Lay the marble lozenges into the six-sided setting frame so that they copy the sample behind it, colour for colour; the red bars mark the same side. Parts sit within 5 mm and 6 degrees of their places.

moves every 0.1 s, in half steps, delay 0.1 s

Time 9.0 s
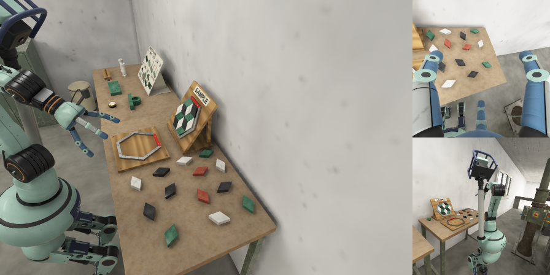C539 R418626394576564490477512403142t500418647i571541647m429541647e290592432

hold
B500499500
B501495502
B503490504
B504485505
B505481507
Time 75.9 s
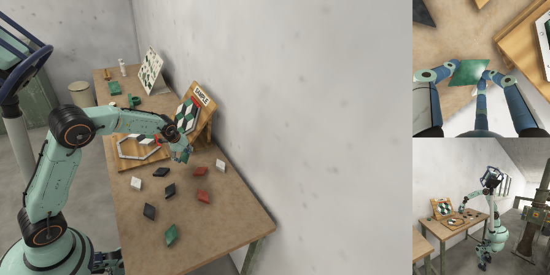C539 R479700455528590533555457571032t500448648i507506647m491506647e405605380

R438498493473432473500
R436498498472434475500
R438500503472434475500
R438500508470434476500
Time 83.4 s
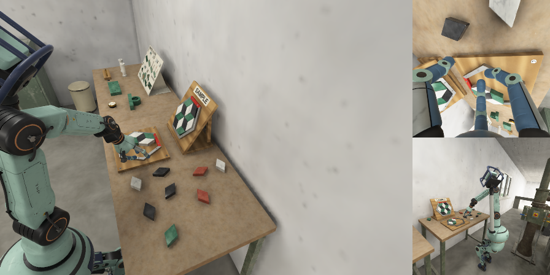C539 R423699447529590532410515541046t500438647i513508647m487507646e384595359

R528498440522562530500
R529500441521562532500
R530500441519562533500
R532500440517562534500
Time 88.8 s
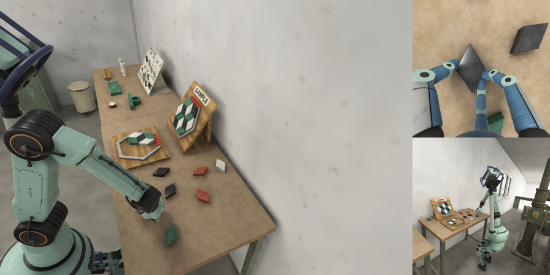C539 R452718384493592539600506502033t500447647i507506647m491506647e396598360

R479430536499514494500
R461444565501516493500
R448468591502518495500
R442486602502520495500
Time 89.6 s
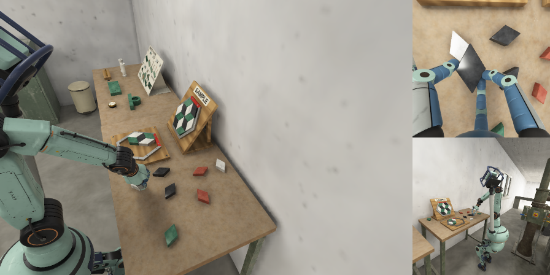C539 R434704416511592538597497478033t500447647i507506647m491506647e373593350

R449500588504514500500
R452500585504514500500
R453500582505512502500
R451500583503512503500
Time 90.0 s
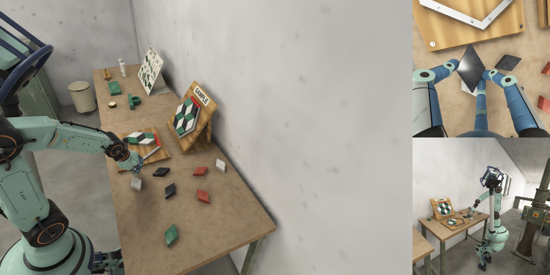C539 R425704433516591538595497468033t500447647i507506647m491506647e378593351

R449500588502514504500
R445500597502516504500
R440500601504516505500
R441500603503516507500
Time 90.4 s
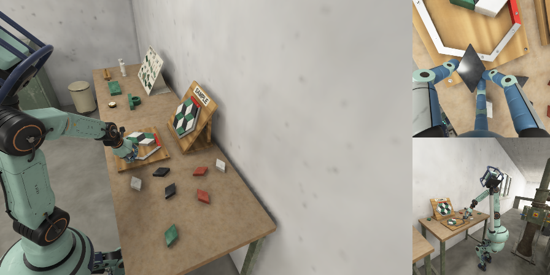C539 R412703455519591537590499456033t500447647i507506647m491506647e386596365

R443502599501516508500
R447506593501514508500
R454508579502512505500
R467510558502510505500
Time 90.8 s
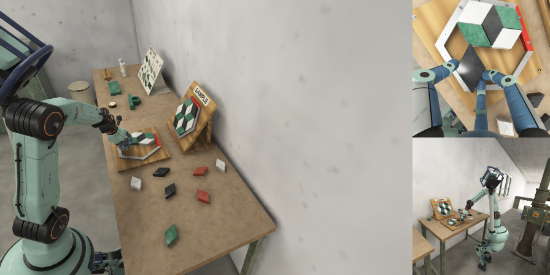C539 R400704476519592535584503446033t500447647i507506647m491506647e386600383

R479514538502506504500
R489512520502504504500
R494508507
hold
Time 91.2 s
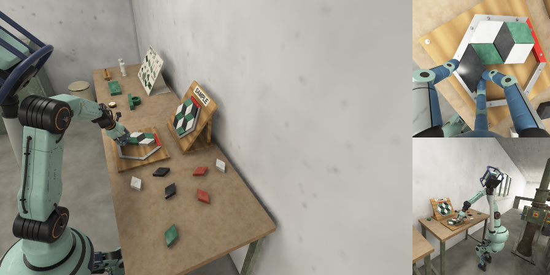C539 R396707483518592534581506442033t500447647i507506647m491506647e386602389

hold
hold
hold
hold
R500506500500498500500
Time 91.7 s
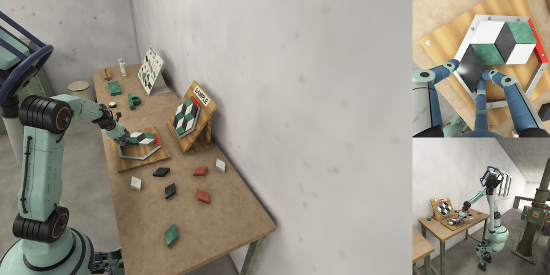C539 R396707483518592535581506442033t500447647i507506647m491506647e386602389

R501514502499496503500
R501516502
R501516502
R500516500
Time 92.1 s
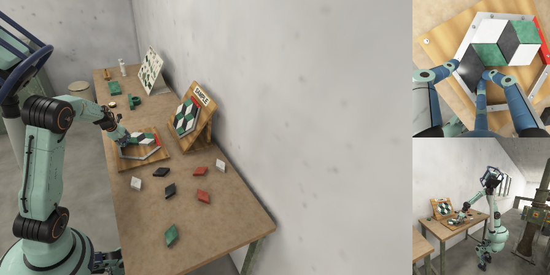C539 R396710484516592535582507443033t500447647i507506647m491506647e386603390

R501516497501500502500
R500512500503500503500
R498508501504500505500
R498506501
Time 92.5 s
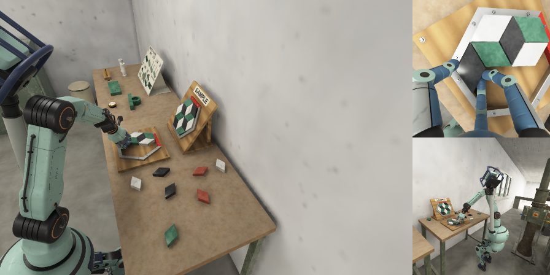C539 R396713484515592536582509443033t500447647i507506647m491506647e387604391

R498502501
R498500501
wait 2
Rt500488499i504502500m496502500
Rt500486499
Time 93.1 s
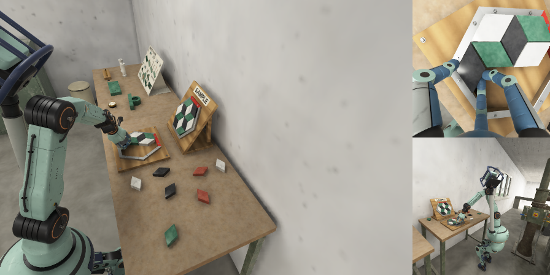C539 R396714484514592536582510443032t500448647i507506647m491506647e387604392

Rt500486498i504502500m496502500
Rt500494500i505503500m495502500
R500502500t500502501i502501500m499500500
Rt500504501
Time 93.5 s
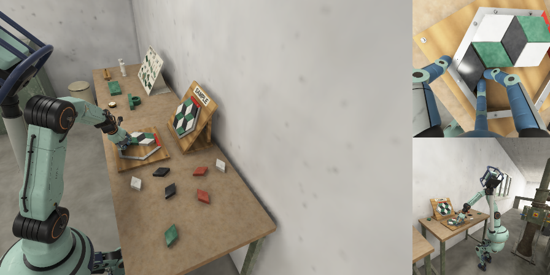C539 R396714484514592537582510443049t500433645i511508647m486508647e387604392

Rt500504501
Ri501499500
hold
hold
R500474500
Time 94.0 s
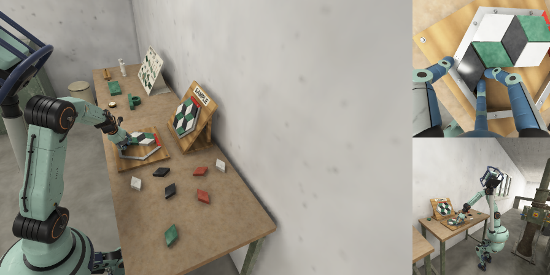C539 R396714484514592537582510443046t500438647i513508647m486508647e387604392

R500454500
R500464500
hold
hold
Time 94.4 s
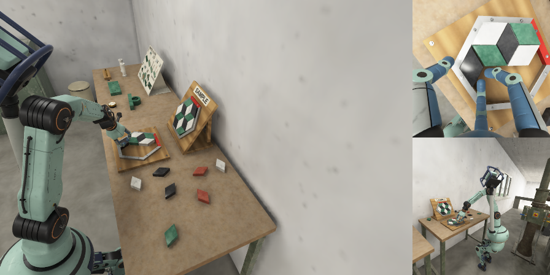C539 R396707484514592537582510444046t500438647i513508647m486508647e386602388

hold
Rt500513500i504502500
Rt500517500i504502499
Rt500511502i508504502
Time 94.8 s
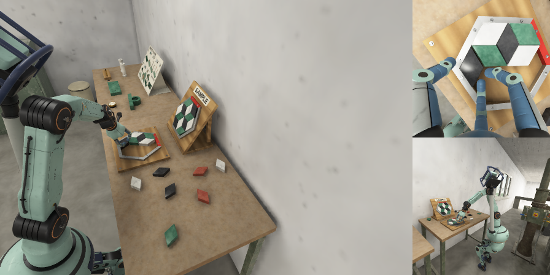C539 R396707484514592537582510443043t500445647i515509647m486508647e386602388

Rt500508502i509505503
Rt500508502i509505503
Rt500510500i508504501
Rt500511500i507504501
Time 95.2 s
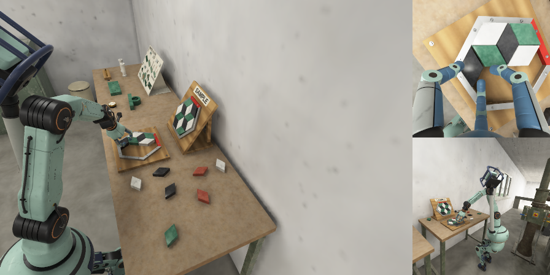C539 R396707484514592537582510443041t500459649i525514649m486508647e386602388

Rt500511500i507504501
Rt500510499i507504500
Rt500511499i506504500
Rt500511499i506504500
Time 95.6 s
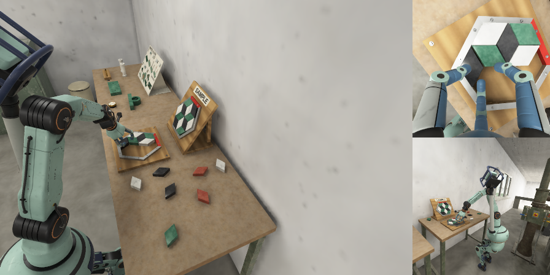C539 R396707484514592537582510443038t500473649i533519650m486508647e386602388

Rt500510499i506504500
R500496500t500508498i506504499
R500484500i506503499
R504472494i506504499
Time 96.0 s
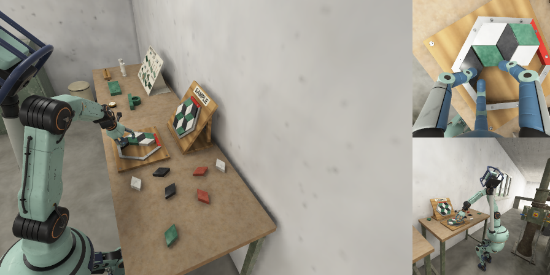C539 R396707484514592536582510443036t500483647i539523649m486508647e386602388

R523468472502502499500t500501500i507504499
R546470447502506499500i507504499
R563480424503506501500i507504498
R571492414503506503500i507504499
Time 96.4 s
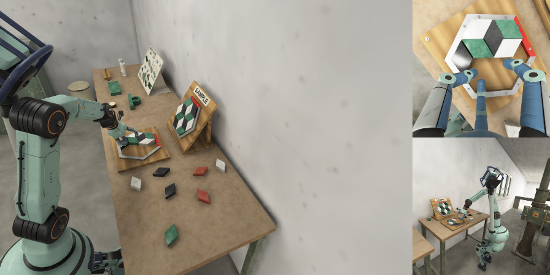C539 R405700473515591538580511441042t500485647i548528648m486508647e387598376

R575498412503508503500i505503499
R575500412503508503500
R577500411502508504500
R577500411500508504500
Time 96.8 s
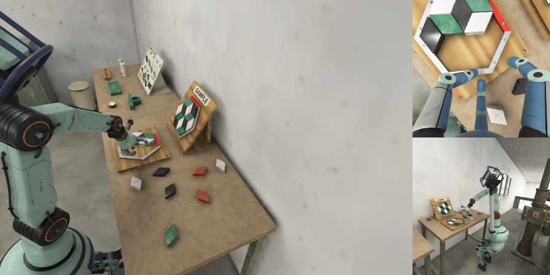C539 R421700454514590540576516437045t500485647i553531647m486508647e385595361

R575500412501506506500
R576500409501506508500
R577500411500506509500
R577502411498506510500
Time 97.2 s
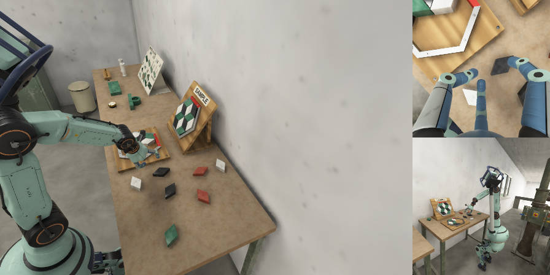C539 R437699434510590541572522434046t500485647i553531647m486508647e381594357

R578504410499506512500
R575506412499506512500
R566516422497504512500
R555526436497504512500
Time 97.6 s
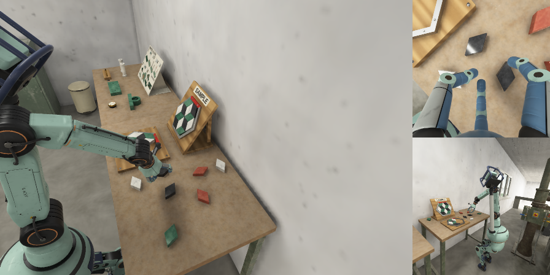C539 R451700418505591542568527432046t500485647i553531647m486508647e383594359

R537534460498504510500
R519534478498502505500
R508524492497500503500
R503512497
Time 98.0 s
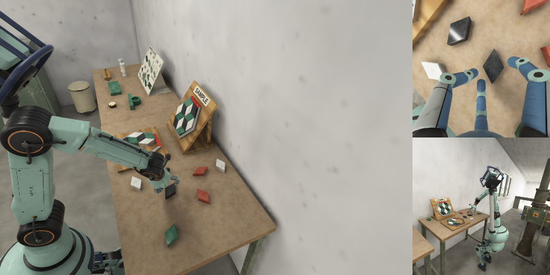C539 R458707410499591540565531430046t500485647i553531647m486508647e393597363

R500504500
R500502500
hold
hold
hold
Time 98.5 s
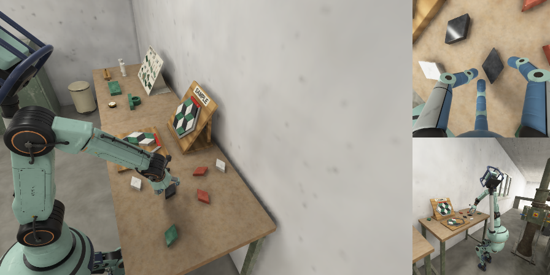C539 R458708410499592540565531430046t500485647i553531647m486508647e394597363

R501516502
R501530502501500502500
R501536502
R500534500
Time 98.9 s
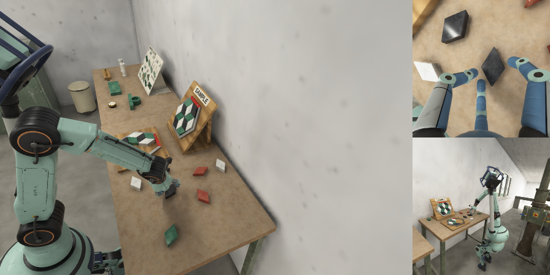C539 R458713410498592540564532430046t500485647i553531647m486508647e397598364

R499530498
R500522500
R500516500
R500510500
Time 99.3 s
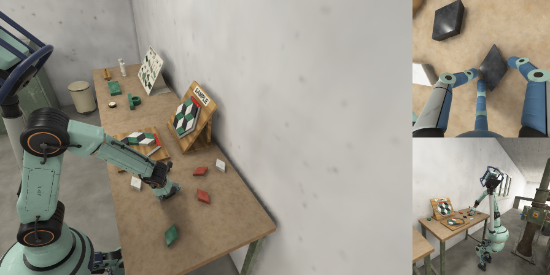C539 R458718410498592540564532430046t500485647i553531647m486508647e400600365

hold
hold
Rt500505500i492495500
Rm504498500
Ri493496500
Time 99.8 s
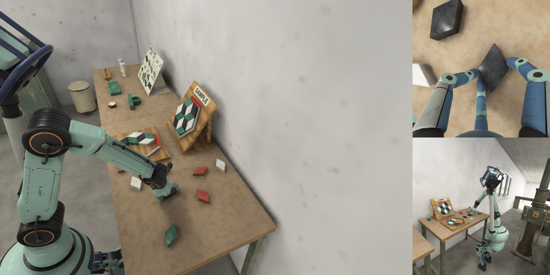C539 R458719410498592540565532430039t500488647i548528647m487507647e401600365

Rt500502500i493496499m504498500
Rt500503499i492495499m505497499
Rt500504499i491494500m506498499
Rt500505498i491494499m507498498
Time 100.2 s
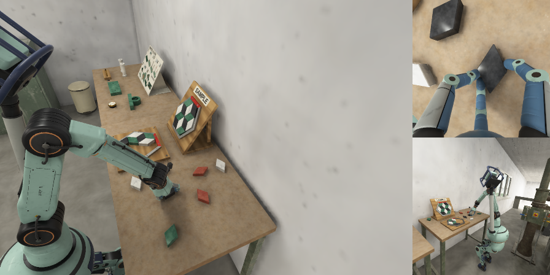C539 R458719410498592540565532430034t500489647i546527646m490505647e401600365

Rt500505498m507499497
Rt500505498m507500497
Rm505502497
hold
hold
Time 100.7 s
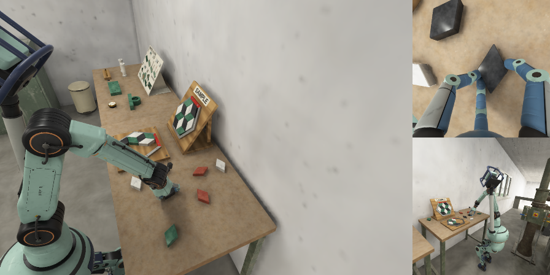C539 R458719410498592540564532430032t500491647i547527646m492505647e401600365

R500486500
R499468503
R493446514501498493500
R485430531501496488500
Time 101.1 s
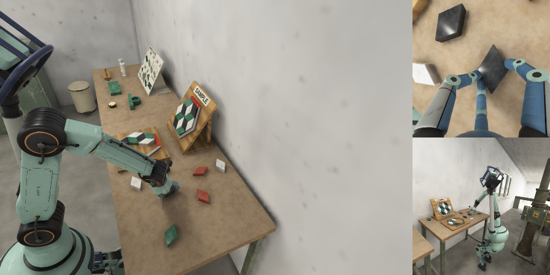C539 R458712411500591541565531431032t500492646i547527646m492505646e396598364

R472440560501494488500
R462464587501492488500
R459484599502492490500
R455494601501492493500
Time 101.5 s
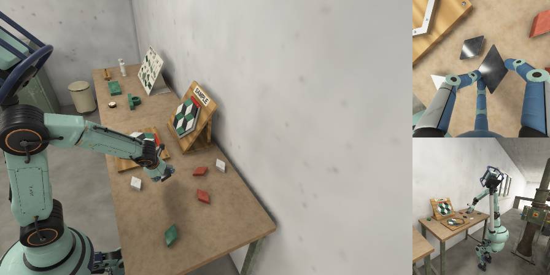C539 R452704425505591541571525434032t500492646i547527646m492505646e389596362

R455498601500492496500
R456498603501490497500
R456500603501488502500
R457500600502488504500
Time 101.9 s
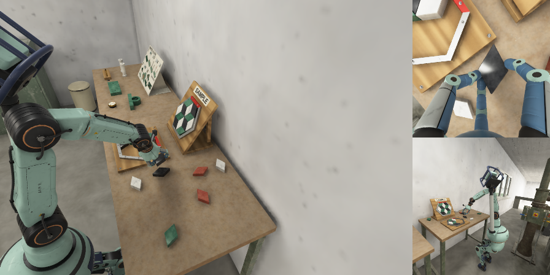C539 R442703448506591541576523439032t500492646i547527646m492505646e391597367

R458500602501490506500
R457502600500488509500
R462506591499488512500
R469508577499490512500
